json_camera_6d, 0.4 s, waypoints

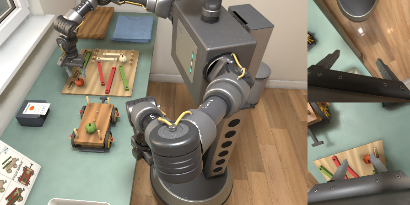R -404 -146 1334, 1 70 72, -99 -11 11, 66. L -28 222 928, 0 69 72, 62 57 -55, 110. Base. Camera 1761, 0 -69 -72
{"right": {"position": [-0.404, -0.146, 1.334], "rotation": [-0.153, 0.709, -0.689, -0.988, -0.106, 0.110], "gripper": 0.066}, "left": {"position": [-0.028, 0.222, 0.928], "rotation": [0.788, -0.445, 0.426, 0.616, 0.568, -0.546], "gripper": 0.110}, "base": [0.000, 0.000, 0.000]}

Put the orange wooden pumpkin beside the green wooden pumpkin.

{"right": {"position": [-0.428, -0.164, 1.412], "rotation": [-0.162, 0.708, -0.687, -0.987, -0.113, 0.116], "gripper": 0.066}, "left": {"position": [-0.028, 0.222, 0.928], "rotation": [0.788, -0.445, 0.425, 0.616, 0.568, -0.547], "gripper": 0.110}, "base": [0.000, 0.000, 0.000]}
